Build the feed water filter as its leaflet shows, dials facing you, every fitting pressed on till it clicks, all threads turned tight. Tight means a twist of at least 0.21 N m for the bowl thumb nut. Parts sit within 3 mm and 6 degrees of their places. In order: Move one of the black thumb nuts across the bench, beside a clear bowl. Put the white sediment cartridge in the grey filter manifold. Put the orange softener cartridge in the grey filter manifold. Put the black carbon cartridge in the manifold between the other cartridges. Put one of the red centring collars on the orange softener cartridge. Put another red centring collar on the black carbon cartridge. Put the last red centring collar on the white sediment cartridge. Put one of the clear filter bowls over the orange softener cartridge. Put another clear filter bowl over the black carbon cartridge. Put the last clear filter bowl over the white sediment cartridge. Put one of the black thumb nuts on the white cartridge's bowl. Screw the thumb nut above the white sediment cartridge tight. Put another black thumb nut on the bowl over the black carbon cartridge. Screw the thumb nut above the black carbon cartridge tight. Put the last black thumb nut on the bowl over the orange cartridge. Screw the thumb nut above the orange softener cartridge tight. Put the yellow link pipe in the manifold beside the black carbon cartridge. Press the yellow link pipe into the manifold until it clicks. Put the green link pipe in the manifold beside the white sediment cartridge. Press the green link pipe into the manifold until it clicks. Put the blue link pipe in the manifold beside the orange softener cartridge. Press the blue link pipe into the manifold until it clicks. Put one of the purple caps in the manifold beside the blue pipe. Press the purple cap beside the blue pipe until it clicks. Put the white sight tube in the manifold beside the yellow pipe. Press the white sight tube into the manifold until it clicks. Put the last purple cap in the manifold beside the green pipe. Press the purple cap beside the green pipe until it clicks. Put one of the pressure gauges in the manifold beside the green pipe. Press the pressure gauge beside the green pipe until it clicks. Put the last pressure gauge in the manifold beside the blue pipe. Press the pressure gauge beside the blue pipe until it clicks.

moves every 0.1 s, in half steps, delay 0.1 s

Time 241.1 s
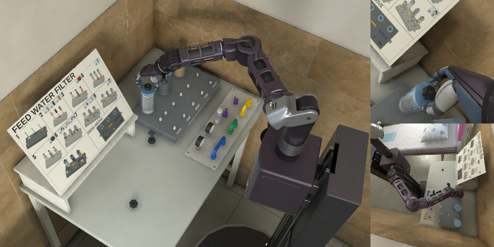C553 R488827534500600499406500535045t511511604i520569605m506567605r492534552l482533547e575767527

Rl501499502
R502498498r500500502
hold
Rl500500501
R502496496
hold
R500498498
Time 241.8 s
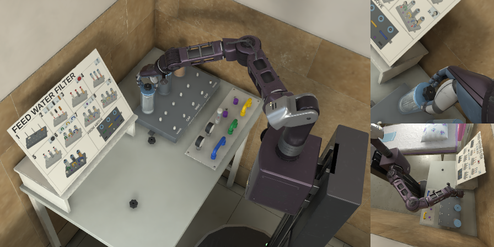C553 R488826534500600499406500535043t512512605i520567606m506567605r492534555l482532550e576767527

R500500498502496500500
R500502498500470500500
R502500498500440498500
R502498498500420500500
R500498498500418502500
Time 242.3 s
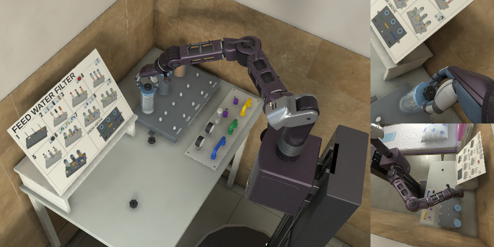C553 R488827534501600500400501509043t512512605i520567606m506567605r492534555l482532550e575769527

R500498496500442502500
hold
hold
hold
Rt501505500i500495500m500495500
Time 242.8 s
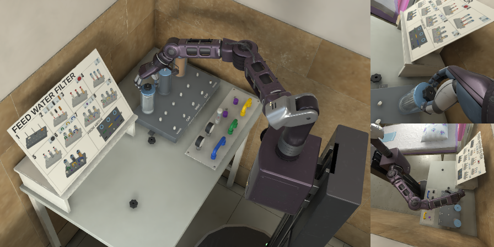C553 R488826534500600500403500476043t512512605i520567606m506567605r492534555l482532550e573772526

hold
Ri500494500m500495500
Rt500505500i500494500m500495500
Rt500505500i500494500m500495500
Rt500505500i500494500m500495500
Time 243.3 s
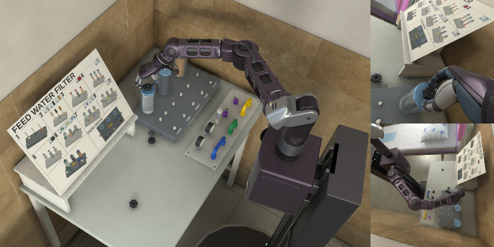C553 R488826534500600500403500477032t513517605i520560606m505561605r492534555l482532550e573772526

Rt500500499i500494500m500495500
Rt500506499i500497499m500498499
Rt501516496i499493498m500494498r500500498l500501499
Rt502526492i498490496m499491496l501500498
R502498498500514500500t502528491i498488496m499489496r500500497
R502500498502544500500i498487496m499488495l501500498
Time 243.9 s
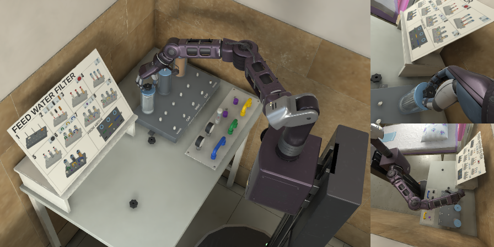C553 R488827534500600500403500477024t513520604i520556605m505557605r492534554l482533549e573772526

R502498500502568500500t501519494i499490497m500491496r500500498l500500498
R500498500500578500500t503519494r500500498l500500498
R500498502500568502500t507521494i498490497m500488496r500500498l500500498
R500498504500538502500t510523493i498490497m499486495r500500498e498484498
Rt513525492m499485495r500500498l500501498
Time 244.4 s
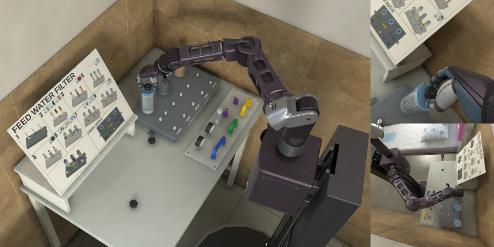C553 R487827533500600500404500529021t505522604i520553605m506559605r492534551l482533546e576768527

Rm498485494r500500498
Rt515525491
Rt516528489i497490496m498484493r500501499l500501499
R502498504502504500500t516532486i497487495m498481492
R502498504502508498500t516533486r499501499l500501499
R502498506500512498500t517533486
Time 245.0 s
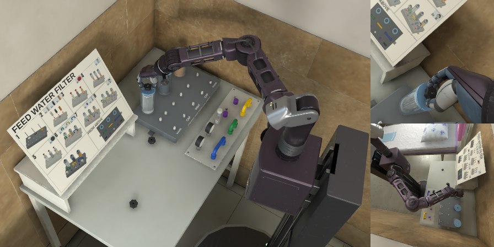C553 R487827533499600500405499531021t506522604i521552605m506559605r492535548l482534544e575766527

R502498506500516500500t518533485r499501499
R502498506502518500500
R504498506502520500500
R504498506500516498500
Rt518533484i496486494m499480491r500501499
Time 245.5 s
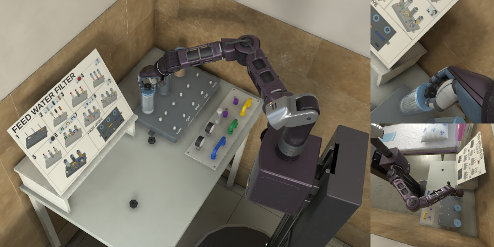C553 R487827533499600500409500542021t508522604i521552605m505559605r491535547l482535543e575766527

hold
R504498506502504500500
hold
hold
Rt511520494i498492497m498488496
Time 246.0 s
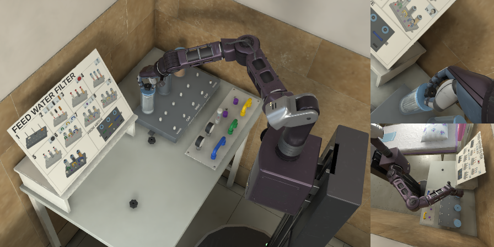C553 R487827533500600500410500543021t510522604i520553605m506559605r491536547l482535543e574766527

Rt501502500i500499500m500499500
Rt500498500i500502500m500502500
R504498506t500496500i500504500m500504500
Rt501491500i500510500m500508500r500500501l500500501
Rt502487500i500515500m499512500r500499503l500499503
Rt502491500i499515500m499506500r500497504
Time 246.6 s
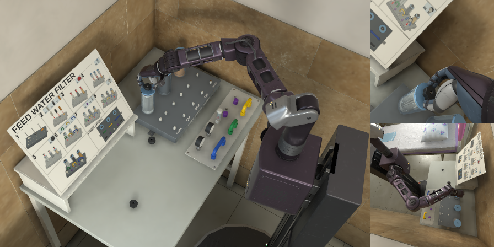C553 R488826534500600500410500544035t510515604i521560605m506565606r491536547l482535543e575766527

Rt502497500i499507500r500498505l501498504
Ri499500500r500499503l500500503
Rm500499499
Rr500500502l500500501
Rm500499500l500500501
R500488496
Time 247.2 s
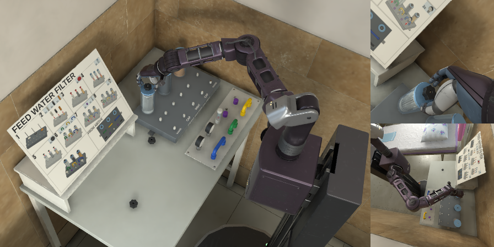C553 R488826534500600500410500544047t512510604i520569605m505569605r491534553l481534548e574766527

R501466490r500500502l501500501
R500458470500492500500
R499470432500482500500
R497494404500474500500l500499501
R496512390500472500500
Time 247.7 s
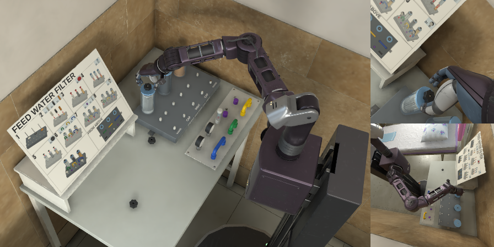C553 R488821528500600500408500539047t512510604i520569605m505568605r491534555l482533549e575764527

R498524390500472500500e479506493
R498530392500472500500e471508490
R499534394500472500500e471510490
R499538396498472500500e463514485
R497542398498474500500
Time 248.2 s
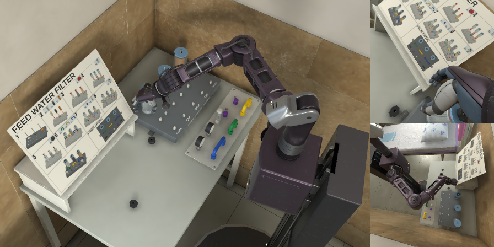C553 R487826501500600501401500516046t512510604i520569605m505568606r491534555l482532550e569765525

R497550400500474500500
R497558406500476500500
R500570416500478500500
R499574436500484500500
R501568460500490500500
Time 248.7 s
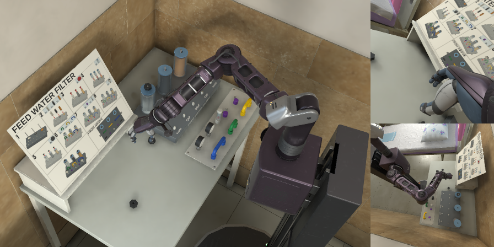C553 R486840477500600500400500494046t512510604i520569605m505568606r491534555l482532550e558773519

R501550482
R502524494498498500500
hold
hold
hold
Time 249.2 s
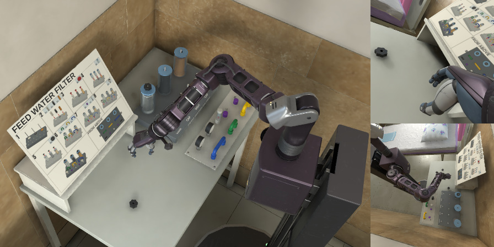C553 R486851472500600499401500489046t512510604i520569605m505568606r491534555l482532550e555780516

hold
hold
R500498500
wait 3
R500496498e496490498
R502486498e496480498
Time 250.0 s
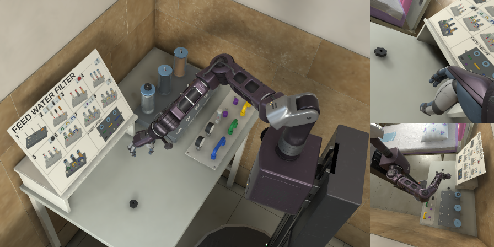C553 R486851472500600499401500489046t512510604i520569605m505568606r491534555l482532550e556780516

R502470496e500468500
R502454498e502458500
R500442498e502448502
R502442498e500446502
R502454498e502458502
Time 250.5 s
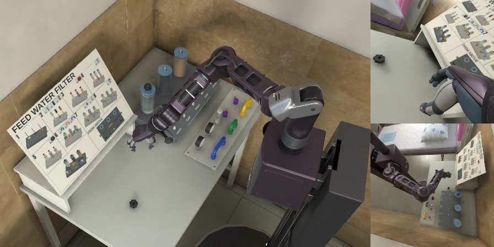C553 R486841472500600499401500489046t512510604i520569605m505568606r491534555l482532550e555771516

R500458498e500458500
R500456498e500456500
R500454498e500456500
R502460498e500460500
R502468498e500466498
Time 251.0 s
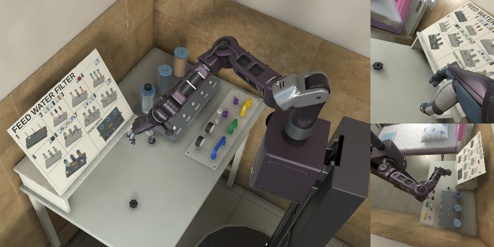C553 R486829472500600499401500489046t512510604i520569605m505568606r491534555l482532550e555760516

Re500478498
hold
hold
hold
hold
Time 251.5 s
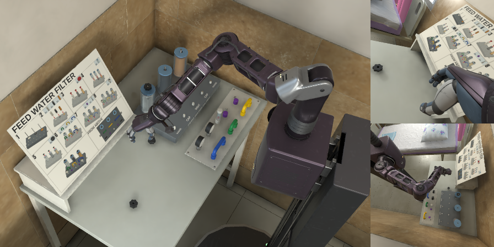C553 R486827472500600499401500489046t512510604i520569605m505568606r491534555l482532550e555755516

hold
B502497500
B508487500
B516474501
R498502506500500500500 B522465501
B521466500
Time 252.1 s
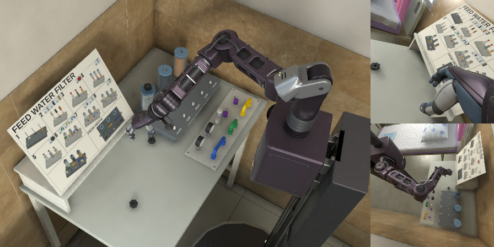C553 R485826476500600500401500489046t512510604i520569605m505568606r491534555l482532550e554755522

B515476500
hold
hold
hold
R502498498
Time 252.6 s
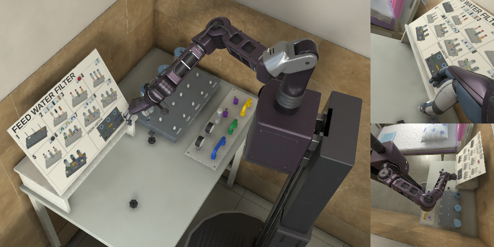C553 R481827490500600500401500489046t512510604i520569605m505568606r491534555l482532550e550755533

hold
hold
hold
hold
hold
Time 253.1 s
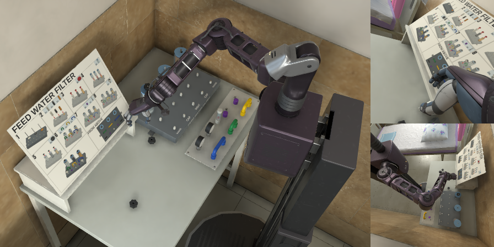C553 R482827490500600499401500489046t512510604i520569605m505568606r491534555l482532550e551755533

hold
R500508474500494500500
R500518446500486500500
R498530416500478500500
R497534400500474500500
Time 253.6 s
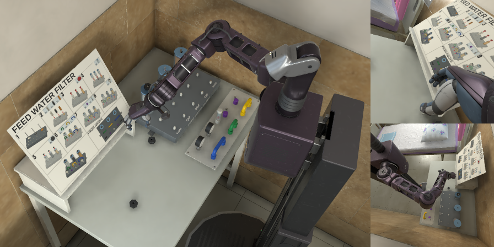C553 R482828485500600500401500485046t512510604i520569605m505568606r491534555l482532550e549757531

R499538392500472500500e452532447
R498538390500472502500e452528441
R498540390500470502500
R500542390500470500500
R499544392500472500500
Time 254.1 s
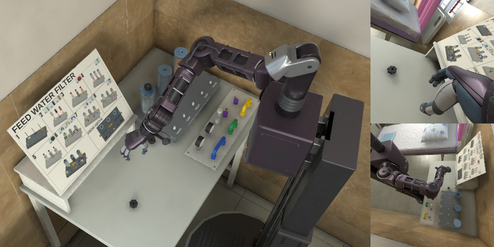C553 R481838458500600500408500461046t512510604i520569605m505568606r491534555l482532550e537765518

R499548394500472500500
R499556400500474502500e468534416
R500562410500476502500
R500560436500484500500
R499552462500490500500
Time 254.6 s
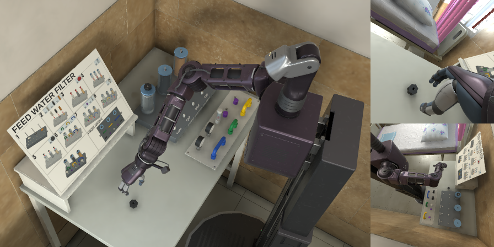C553 R480852433500600500419500441046t512510604i520569605m505568606r491534555l482532550e528773497

R501532484
hold
hold
hold
hold
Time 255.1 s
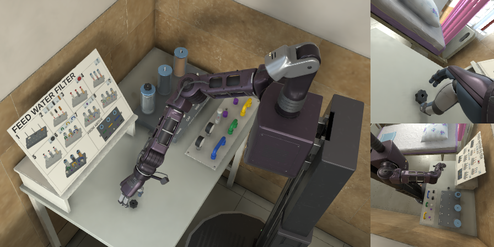C553 R480859428500600500422500437046t512510604i520569605m505568606r491534555l482532550e528778490

R502500498
R502502498
R502516498
R502532496500500502500
R502540496
R502534496
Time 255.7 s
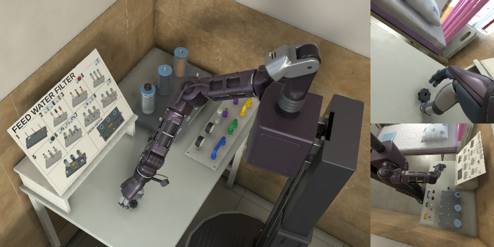C553 R480863428500600500422500437046t512510604i520569605m505568606r491534555l482532550e529780489

R502522498
hold
hold
hold
Rt500505500i500495500m500495500
hold
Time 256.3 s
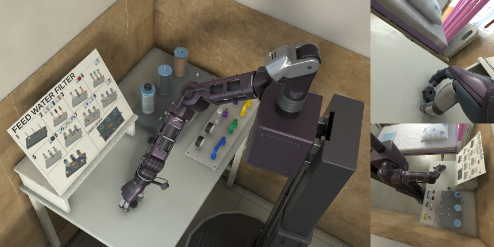C553 R480867428499600500422500437046t512510604i520569605m505568606r491534555l482532550e530784486

Rt500505500i500495500m500495500
Rt500504500i500495500m500494500
Rt500504500i500495500m500494500
Rt500504500i500495500m500494500
Rt500504500i500495500m500494500
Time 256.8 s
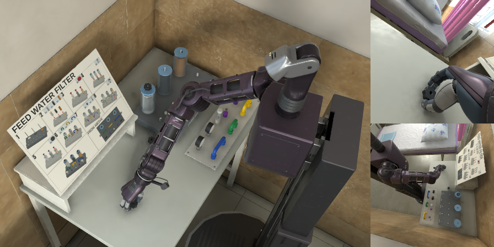C553 R480867428499600500422500437031t512517605i520560605m505559606r491534555l482532550e530784486

Rt500504500i500495500m500494500
Rt500499500i500495500m500499500
Ri500495500
Rt500505499i500499499m500496498
Rt501513498i499497499m500493498r500500499l501501499
